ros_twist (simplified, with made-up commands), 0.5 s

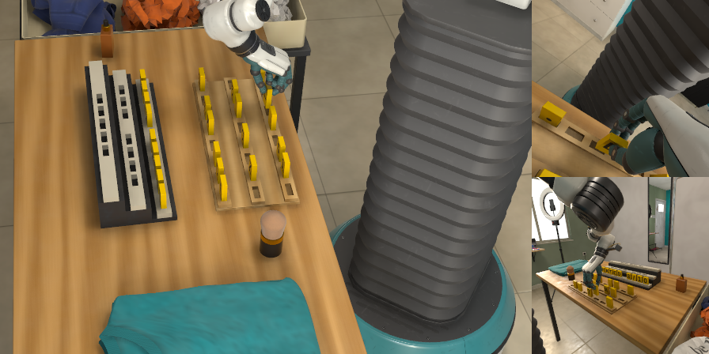R 189 -387 85, 0 0 -100, -61 79 0, 6, tips 15 36 124, 24 57 126, 7 58 125, -10 40 61, -21 40 55. Base. Camera 1541 267 1322, -64 -30 -71, -48 87 6

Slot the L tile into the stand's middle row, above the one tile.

twist: {linear: {x: 0.158, y: -0.132, z: 0.097}, angular: {x: -0.08, y: 0.09, z: -1.67}}
gripper: {position: 0.000}
thumb: {thumb_x: 0.000, thumb_y: 0.000, thumb_z: 0.000}
index: {index_x: 0.000, index_y: 0.000, index_z: 0.000}
middle: {middle_x: 0.000, middle_y: 0.000, middle_z: 0.000}
ring: {ring_x: 0.000, ring_y: 0.002, ring_z: -0.005}
little: {little_x: -0.001, little_y: 0.000, little_z: -0.004}
cmd_vel: {linear: {x: 0.000, y: 0.000}, angular: {z: 0.000}}
